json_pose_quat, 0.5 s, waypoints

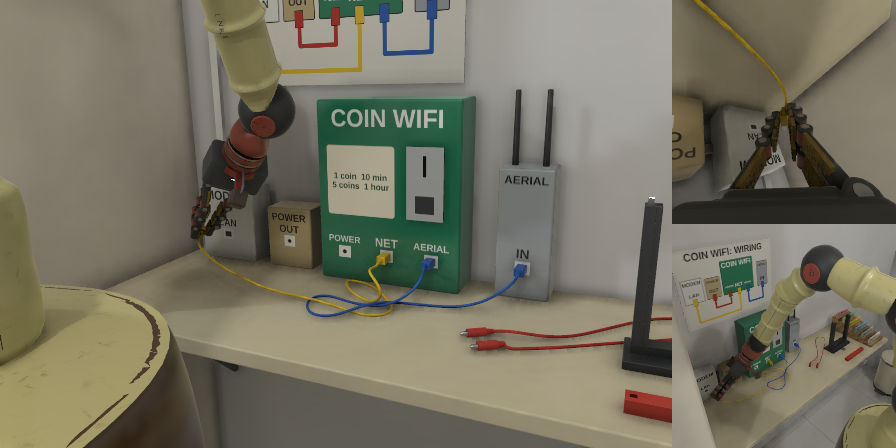R 678 138 92, 33 60 -73, -59 73 34, 12. Camera -227 -362 350, 93 27 -25, 27 -96 -3
{"arm": {"position": [0.678, 0.138, 0.092], "rotation": [0.260, -0.251, 0.894, 0.264], "gripper": 0.012}}

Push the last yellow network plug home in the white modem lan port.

{"arm": {"position": [0.670, 0.111, 0.092], "rotation": [0.267, -0.021, 0.857, 0.439], "gripper": 0.000}}
